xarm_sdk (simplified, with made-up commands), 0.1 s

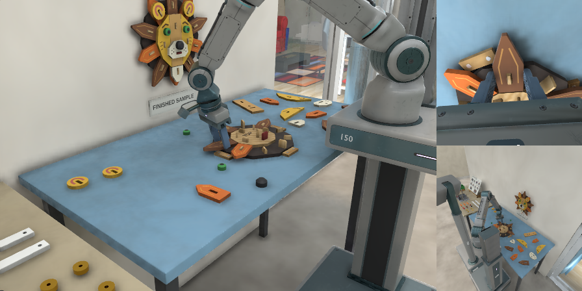R 270 -416 849, -27 9 -96, -32 -95 0, 45. Base. Camera 1118 275 1302, -71 -59 -39, -64 77 -1
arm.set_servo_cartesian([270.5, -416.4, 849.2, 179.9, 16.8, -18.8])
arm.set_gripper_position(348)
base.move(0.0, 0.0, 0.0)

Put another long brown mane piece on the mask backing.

arm.set_servo_cartesian([270.5, -416.4, 848.1, 179.5, 16.6, -18.9])
arm.set_gripper_position(425)
